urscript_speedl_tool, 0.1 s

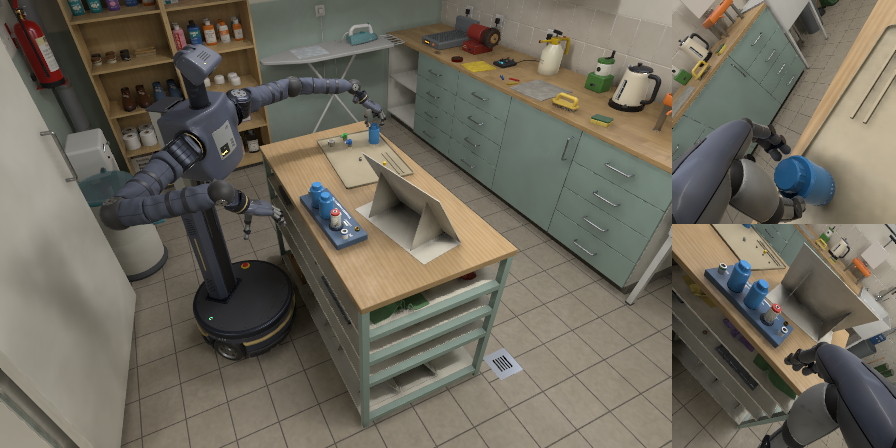R -277 837 1022, 0 100 0, 78 0 63, 96, tips 15 -12 123, 21 106 124, 4 106 125, -13 107 122, -28 104 102. L 149 977 2006, 0 100 0, -99 0 12, 52, tips 15 -13 125, 23 -81 126, 6 -80 125, -10 -40 66, -21 -39 60. Base. Camera 1930, -3 63 78, 100 5 0

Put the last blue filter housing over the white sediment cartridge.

speedl(in_tool([0.000, 0.000, 0.000, 0.00, 0.00, 0.00]), a=5) # right
rq_move(0) # right
set_thumb([0.000, 0.000, 0.000]) # right
set_index([0.000, 0.000, 0.000]) # right
set_middle([0.000, 0.000, 0.000]) # right
set_ring([0.000, 0.000, 0.000]) # right
set_little([0.000, 0.000, 0.000]) # right
speedl(in_tool([-0.001, 0.008, 0.000, 0.00, 0.00, 0.00]), a=5) # left
rq_move(131) # left
set_thumb([0.000, 0.009, 0.000]) # left
set_index([0.000, 0.000, 0.000]) # left
set_middle([0.000, 0.029, 0.000]) # left
set_ring([0.000, 0.000, 0.000]) # left
set_little([0.000, 0.000, 0.000]) # left
set_base([0.000, 0.000, 0.00])
